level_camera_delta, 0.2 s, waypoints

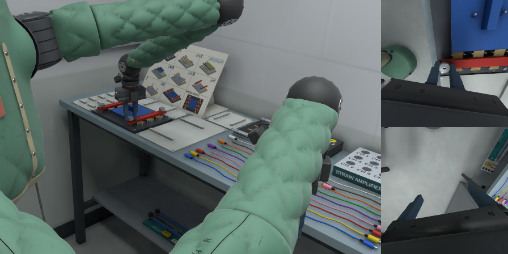R 209 428 637, 0 100 0, 19 0 98, 110. L -204 626 1543, 0 100 0, 87 0 49, 23. Base. Camera 1500, 2 39 92, 100 -5 0

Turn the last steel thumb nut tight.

R500500500 L500501500500535500489 B500500500
